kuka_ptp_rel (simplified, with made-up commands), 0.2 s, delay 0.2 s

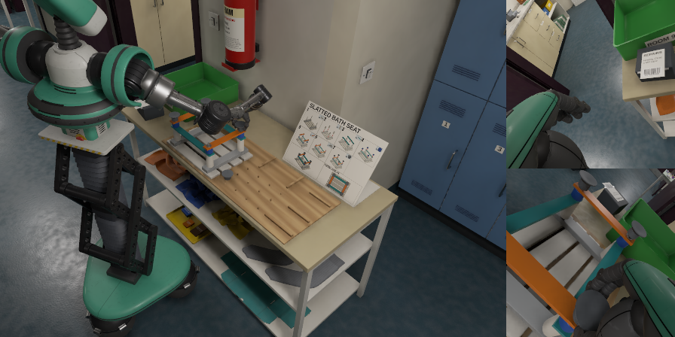R joints 23 54 -21 65 94 -79 -88, 437 -418 174, -1 -1 -100, 28 96 -1, 28, tips 15 25 123, 23 68 124, 6 67 123, -9 40 59, -21 39 54. L joints 28 121 -54 138 58 -26 54, 328 378 331, 0 0 -100, -100 -1 0, 96, tips 15 12 123, 21 -106 124, 4 -106 125, -13 -107 122, -28 -104 102. Torso joints 421. Base. Camera -978 -985 1220, 72 26 -65, 35 -94 2

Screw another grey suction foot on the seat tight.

R: PTP_REL {A1 -9.25, A2 4.03, A3 2.57, A4 9.53, A5 -11.79, A6 13.27, A7 29.12}
R: GRIP(12.5)
R: SET_ring({ring_x -0.2, ring_y 0.4, ring_z -0.9})
L: PTP_REL {A1 0.08, A2 -0.02, A3 0.12, A4 0.18, A5 -0.08, A6 -0.26, A7 0.16}
